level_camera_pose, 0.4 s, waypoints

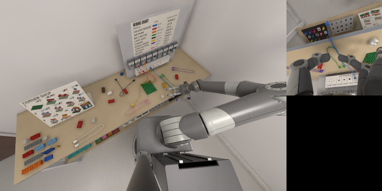R 369 856 514, -16 91 39, -97 -8 -22, 21, tips 0 -24 158, 30 124 157, 0 21 160, -30 124 157. Base. Head -4 62. Camera 929, 0 88 47, 100 0 0
R592714378484591539403492478021t500500500i500500500m500500500r500500500 B500500500 E500500

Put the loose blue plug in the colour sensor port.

R593712379499592539402492517021t500499500i500501500m500501500 E501500
